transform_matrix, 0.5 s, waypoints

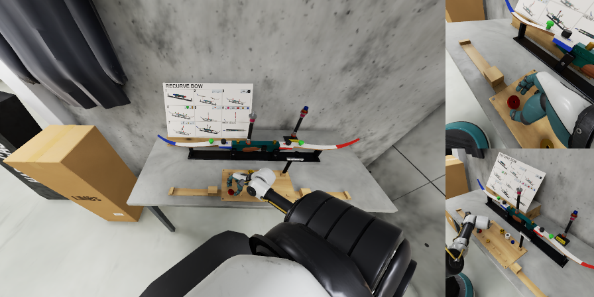R 337 -305 35, 0 39 -92, 99 -12 -5, 44, tips 15 17 125, 24 77 125, 6 77 125, -10 41 66, -21 39 59. Base. Head -34 47. Camera 55 -50 756, 56 -38 -73, -57 -82 0
matrix: 0.133 0.991 0.003 0.337 0.912 -0.123 0.391 -0.305 0.388 -0.049 -0.920 0.035; gripper: 0.044; thumb: 0.015 0.017 0.125; index: 0.024 0.077 0.125; middle: 0.006 0.077 0.125; ring: -0.010 0.041 0.066; little: -0.021 0.039 0.059
base: 0.000 0.000 0.000
head: -0.601 0.820

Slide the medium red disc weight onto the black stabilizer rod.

matrix: 0.134 0.991 0.003 0.338 0.911 -0.124 0.393 -0.299 0.390 -0.050 -0.920 0.020; gripper: 0.041; thumb: 0.015 0.020 0.125; index: 0.024 0.074 0.125; middle: 0.006 0.074 0.125; little: -0.021 0.039 0.060
